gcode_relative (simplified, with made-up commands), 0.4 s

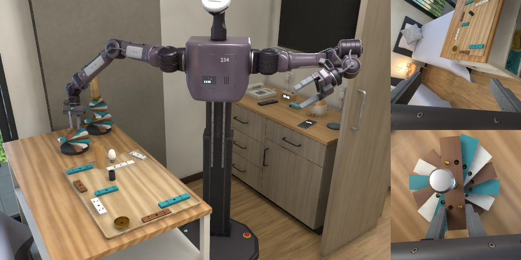R -25 -779 114, 25 2 -97, 8 -100 1, 29. L 387 332 473, 20 -84 -50, -55 33 -77, 110. Base. Camera 1786 101 951, -91 -11 -41, -12 99 0

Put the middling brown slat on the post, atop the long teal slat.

T1 G91 G1 X0.0 Y0.8 Z-2.3 A0.0 B0.0 C0.0 S44.1
T2 G91 G1 X0.0 Y0.4 Z-0.1
